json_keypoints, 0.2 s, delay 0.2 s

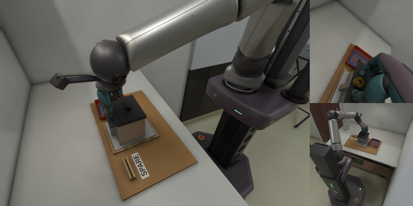R 583 -89 895, 0 1 -100, -12 -99 -1, 22, tips 15 21 124, 16 72 125, 7 44 71, -10 40 62, -21 40 57. Camera 658 313 1240, -40 -66 -63, -87 50 3
{"arm": {"points": [582.7, -89.4, 1014.7, 585.2, -67.8, 894.9, 580.1, -109.7, 894.6], "thumb": [15.5, 21.0, 124.4], "index": [15.5, 72.4, 125.0], "middle": [6.5, 43.9, 70.9], "ring": [-9.7, 40.3, 62.1], "little": [-21.5, 39.7, 56.9]}}

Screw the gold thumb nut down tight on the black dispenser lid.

{"arm": {"points": [582.4, -86.9, 1015.2, 566.2, -72.8, 895.2, 597.6, -100.8, 895.1], "thumb": [14.6, 21.5, 124.4], "index": [15.5, 73.3, 124.9], "middle": [5.7, 44.1, 73.3], "ring": [-9.7, 40.3, 66.0], "little": [-20.8, 39.2, 59.5]}}
